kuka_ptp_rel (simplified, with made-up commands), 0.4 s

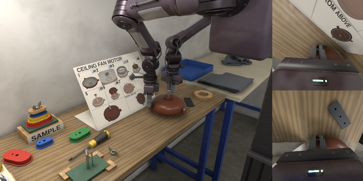R joints 73 31 -112 87 -58 -13 49, 441 -148 53, 0 0 -100, -99 -10 0, 12. L joints 79 7 -124 78 -53 -3 19, 443 30 52, 0 0 -100, 59 -81 0, 9. Torso joints 923. Base. Camera -214 796 577, 64 -65 -41, -71 -70 1

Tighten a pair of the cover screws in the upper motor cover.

R: PTP_REL {A1 4.02, A2 -2.08, A3 -6.05, A4 0.06, A5 3.30, A6 3.29, A7 -28.05}
R: GRIP(22.2)
L: PTP_REL {A1 -4.28, A2 3.38, A3 7.08, A4 0.04, A5 -4.54, A6 -5.00, A7 26.09}
L: GRIP(22.5)
